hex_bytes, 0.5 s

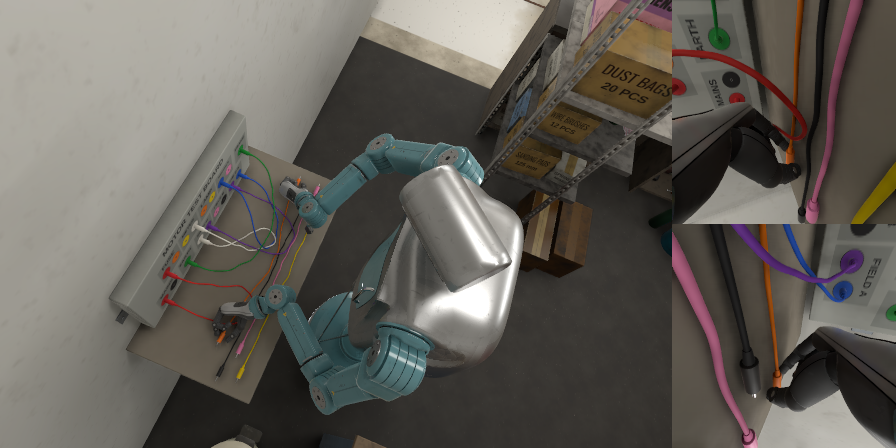R 50 1335 735, 28 62 74, -93 -1 36, 12, tips 14 28 124, 15 66 125, 6 43 74. L -145 1335 222, -35 62 -70, 90 2 -43, 11, tips 14 -28 124, 15 -65 125, 7 -43 74. Base. Camera 1346, 12 91 40, 99 -14 0

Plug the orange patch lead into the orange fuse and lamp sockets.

8047FF803800800800F7F80985F7EF8087C47F38018007D88047FD80C800800800EBA8027DA80180482C805800800800800800800
